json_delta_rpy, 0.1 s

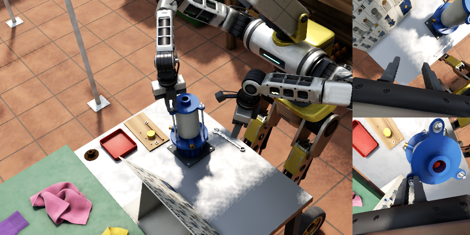R 452 -151 282, 0 1 -100, -92 40 0, 12. L 388 115 336, 15 -21 -97, -80 -59 0, 50. Base. Camera 1080 853 1438, -38 -59 -71, -78 62 -10

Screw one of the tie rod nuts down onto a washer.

{"right": {"rotation": {"roll": 0.1, "pitch": 0.0, "yaw": -0.3}, "grip": 0.08}}
